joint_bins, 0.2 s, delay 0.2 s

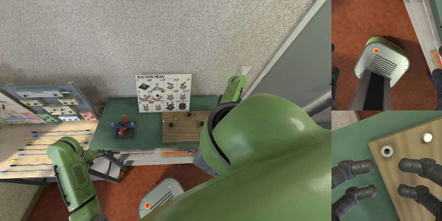R joints 67 30 41 26 140 119 -57, 298 -717 68, 0 0 -100, -64 77 0, 26, tips 18 -21 130, 18 21 131, -18 21 131, -18 -21 131. L joints -1 -31 74 68 123 144 -117, 435 190 70, 0 0 -100, 48 -88 0, 126, tips 18 74 147, 18 -74 147, -18 -74 147, -18 74 147. Torso joints 754. Base. Head -35 52. Camera 94 -46 744, 51 -35 -79, -57 -82 0

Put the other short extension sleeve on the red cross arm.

128 128 121 130 132 120 132 52 128 128 128 128 128 128 128 128 128 128 128 128 128 128 128 128 128 128 128 255 128 128 128 128 128 128 128 128 128 128 128 128 128 128 128 128 128 128
